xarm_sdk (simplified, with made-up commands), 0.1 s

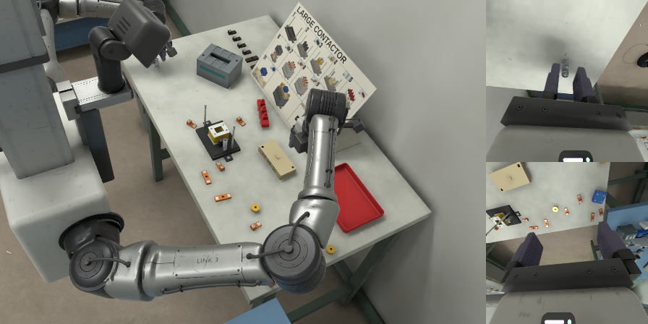R 547 -168 303, 0 0 -100, 0 -100 0, 94. L 422 533 68, 0 0 -100, -100 0 0, 26. Base. Camera 40 -660 1188, 33 49 -81, 89 -45 9
right.set_servo_cartesian([546.9, -167.7, 302.9, 180.0, 0.0, 0.0])
right.set_gripper_position(850)
left.set_servo_cartesian([422.4, 532.8, 67.8, -179.9, 0.3, -90.1])
left.set_gripper_position(234)
base.move(0.0, 0.0, 0.0)

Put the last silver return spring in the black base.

right.set_servo_cartesian([547.0, -167.7, 302.9, 180.0, 0.0, 0.0])
left.set_servo_cartesian([423.7, 531.2, 52.1, -179.9, 0.3, -90.1])
